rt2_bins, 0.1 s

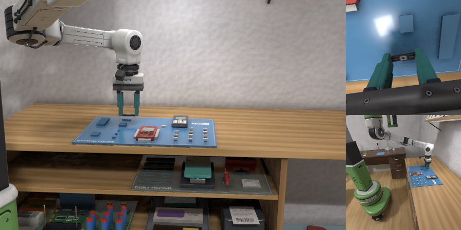R 803 143 42, 0 1 -100, -35 94 0, 40. Base. Camera -453 -466 366, 91 33 -23, 34 -94 1

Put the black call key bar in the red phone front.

0 116 117 129 127 128 126 153 128 128 128
